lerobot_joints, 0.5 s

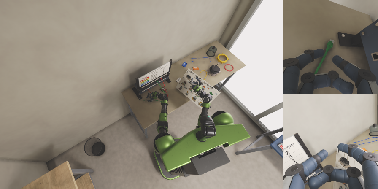R joints 26 0 140 57 -63 74, 573 -341 1236, 95 -27 -15, -30 -92 -24, 0, tips 0 -14 147, 12 22 147, -12 -22 98. L joints -28 30 56 -72 -62 -137, 697 106 890, 25 68 -69, 94 0 34, 0, tips 0 12 145, 12 -21 147, -12 22 97. Torso joints 648. Base. Camera -32 371 2552, 43 -11 -89, -34 -94 -5
{"right_j1.pos": 25.7, "right_j2.pos": -0.2, "right_j3.pos": 140.5, "right_j4.pos": 57.0, "right_j5.pos": -62.9, "right_j6.pos": 74.1, "right_grip.pos": 0, "right_thumb_x.pos": 0.0, "right_thumb_y.pos": -14.5, "right_thumb_z.pos": 146.7, "right_index_x.pos": 11.5, "right_index_y.pos": 21.9, "right_index_z.pos": 147.1, "right_middle_x.pos": -11.5, "right_middle_y.pos": -21.7, "right_middle_z.pos": 97.6, "left_j1.pos": -28.3, "left_j2.pos": 30.2, "left_j3.pos": 55.5, "left_j4.pos": -71.6, "left_j5.pos": -61.7, "left_j6.pos": -137.0, "left_grip.pos": 0, "left_thumb_x.pos": 0.0, "left_thumb_y.pos": 12.0, "left_thumb_z.pos": 145.2, "left_index_x.pos": 11.5, "left_index_y.pos": -20.7, "left_index_z.pos": 146.7, "left_middle_x.pos": -11.5, "left_middle_y.pos": 21.6, "left_middle_z.pos": 97.1, "t1.pos": 648.1, "forward.pos": 0.0, "left.pos": 0.0, "turn_left.pos": 0.0}

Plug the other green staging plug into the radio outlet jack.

{"right_j1.pos": 25.7, "right_j2.pos": -0.2, "right_j3.pos": 140.5, "right_j4.pos": 57.1, "right_j5.pos": -62.9, "right_j6.pos": 74.1, "right_grip.pos": 0, "right_thumb_x.pos": 0.0, "right_thumb_y.pos": -14.3, "right_thumb_z.pos": 146.7, "right_index_x.pos": 11.5, "right_index_y.pos": 22.4, "right_index_z.pos": 146.7, "right_middle_x.pos": -11.5, "right_middle_y.pos": -22.0, "right_middle_z.pos": 96.8, "left_j1.pos": -25.6, "left_j2.pos": 28.7, "left_j3.pos": 54.4, "left_j4.pos": -72.7, "left_j5.pos": -57.3, "left_j6.pos": -135.6, "left_grip.pos": 0, "left_thumb_x.pos": 0.0, "left_thumb_y.pos": 12.1, "left_thumb_z.pos": 145.2, "left_index_x.pos": 11.5, "left_index_y.pos": -21.0, "left_index_z.pos": 146.8, "left_middle_x.pos": -11.5, "left_middle_y.pos": 21.6, "left_middle_z.pos": 97.0, "t1.pos": 648.1, "forward.pos": 0.0, "left.pos": 0.0, "turn_left.pos": 0.0}
